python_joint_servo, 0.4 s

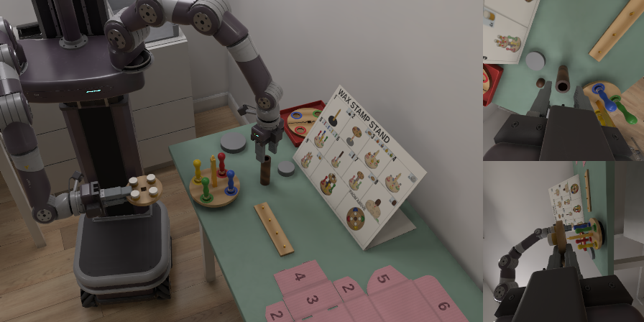R joints -17 86 9 66 -81 -87 109, 449 164 168, -13 99 0, -1 0 -100, 11. L joints 58 48 25 75 1 32 -20, 303 575 135, 1 0 -100, 63 -78 1, 46. Torso joints 877. Base. Camera 1444 370 1279, -70 8 -71, 11 99 0
right.servo_j([-0.303, 1.497, 0.158, 1.147, -1.408, -1.514, 1.908])
right.gripper.move(0.011)
left.servo_j([1.013, 0.833, 0.438, 1.308, 0.013, 0.559, -0.345])
left.gripper.move(0.046)
torso.move(0.877)
base.move(0.000, 0.000, 0.000)

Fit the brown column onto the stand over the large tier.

right.servo_j([-0.303, 1.498, 0.158, 1.147, -1.407, -1.515, 1.908])
right.gripper.move(0.000)
left.servo_j([1.014, 0.873, 0.442, 1.284, 0.014, 0.539, -0.346])
